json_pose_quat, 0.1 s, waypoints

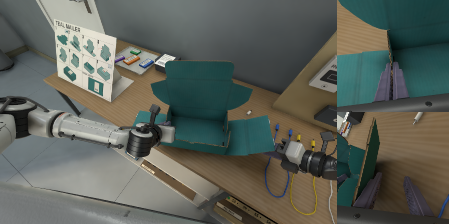R 444 -250 39, 52 61 -59, -3 -68 -73, 50. L 479 77 29, 71 -15 -69, -7 -99 14, 3. Base. Head 10 52. Camera 144 13 553, 61 11 -79, 17 -98 0
{"right": {"position": [0.444, -0.250, 0.039], "rotation": [0.379, -0.884, 0.124, -0.244], "gripper": 0.050}, "left": {"position": [0.479, 0.077, 0.029], "rotation": [0.079, 0.920, -0.003, 0.384], "gripper": 0.003}, "base": [0.000, 0.000, 0.000], "head": [0.174, 0.908]}

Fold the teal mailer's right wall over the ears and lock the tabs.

{"right": {"position": [0.446, -0.219, 0.062], "rotation": [0.378, -0.885, 0.122, -0.243], "gripper": 0.060}, "left": {"position": [0.480, 0.073, 0.027], "rotation": [0.022, 0.924, -0.023, 0.382], "gripper": 0.000}, "head": [0.172, 0.906]}
